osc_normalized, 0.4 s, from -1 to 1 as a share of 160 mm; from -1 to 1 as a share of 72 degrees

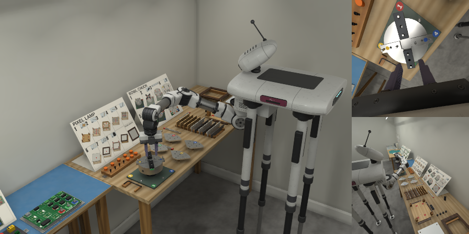R 484 532 1021, 1 1 -100, -71 -71 -1, 38. Base. Camera -584 1829 2063, 51 -73 -45, -82 -57 -2

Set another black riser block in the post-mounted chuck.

[0.094, -0.452, 0.135, -0.002, 0.002, 0.053, 0.24, 0.000, 0.000, 0.000]
